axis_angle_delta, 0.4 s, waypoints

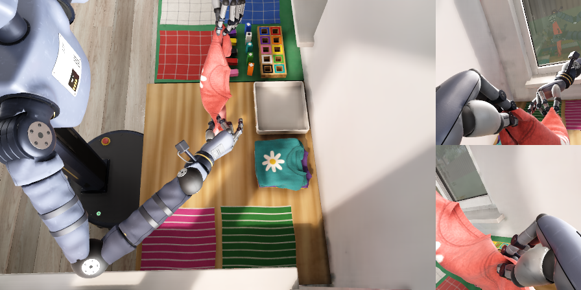R 504 -78 1047, -9 90 -44, 95 20 22, 0, tips 15 39 125, 22 52 126, 4 51 125, -13 114 119, -29 108 100. L 519 121 1214, -13 -59 -79, -46 75 -48, 0, tips 14 -43 125, 23 -51 126, 3 -52 127, -13 -47 122, -28 -49 109. Base. Camera 487 -534 1985, 2 37 -93, 100 -3 1

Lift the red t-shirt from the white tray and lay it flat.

right position: -1.9 3.4 -2.5; rotation: 0.82 0.53 0.22 12.7; thumb: 0.4 3.5 -1.8; index: -0.3 -2.2 -1.1; middle: 0.0 -0.9 -0.5; ring: 0.0 0.0 0.0; little: -0.1 -0.1 0.0
left position: -1.8 -0.6 1.7; rotation: -0.07 -0.03 -1.00 14.1; thumb: 0.6 -3.6 -1.8; index: -0.5 2.1 -1.0; middle: 0.3 1.3 -0.7; ring: 0.0 0.0 0.0; little: 0.0 -0.1 0.0
